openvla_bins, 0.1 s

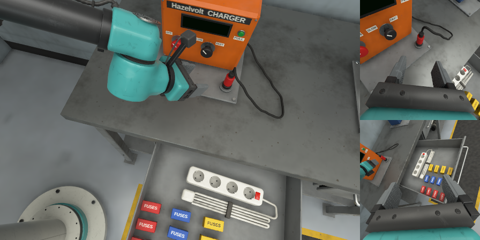R -113 256 253, 75 -9 66, 23 96 -13, 94. L 37 -105 528, 70 -11 71, 46 83 -32, 59. Camera 1451, 4 -39 -92

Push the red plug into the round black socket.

done
